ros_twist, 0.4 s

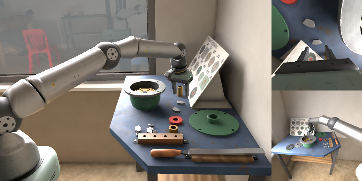R 580 -543 63, 14 -9 -99, 56 83 0, 55. Camera -461 -428 553, 91 9 -41, 8 -100 -5

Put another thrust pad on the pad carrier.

twist: {linear: {x: 0.000, y: -0.001, z: -0.024}, angular: {x: 0.00, y: 0.00, z: 0.00}}
gripper: {position: 0.056}
